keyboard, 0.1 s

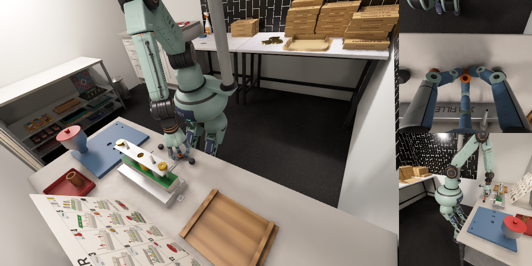R -182 579 543, 0 100 0, 42 0 -91, 16, tips 0 -15 146, 13 8 146, -15 9 146. Base. Camera 1397, -11 65 75, 99 17 0

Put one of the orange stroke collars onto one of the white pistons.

> r9 x15
